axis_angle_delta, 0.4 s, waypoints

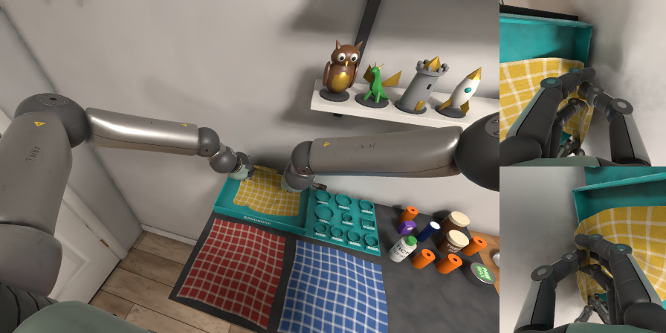R 681 44 89, 65 9 -75, -76 7 -65, 0, tips 0 -4 142, 23 -1 143, 0 13 148, -23 -2 143. L 685 216 80, 66 -8 -75, 75 6 65, 0, tips 0 4 144, 23 7 143, 0 -12 148, -23 7 143. Base. Camera 135 27 651, 69 22 -69, 31 -95 0

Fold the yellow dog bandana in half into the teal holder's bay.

right position: 0.5 0.0 -0.7; rotation: 0.13 0.99 0.02 0.8; thumb: 0.0 0.9 -0.5; index: 0.0 0.0 0.0; middle: 0.0 -1.2 -0.5; ring: 0.0 0.0 -0.1
left position: 0.2 -0.1 -0.4; rotation: -0.15 0.81 -0.56 0.9; thumb: 0.0 -1.3 -0.7; index: 0.0 0.0 0.0; middle: 0.0 1.4 -0.5; ring: 0.0 0.0 -0.1
base: 0.0 0.0 0.0
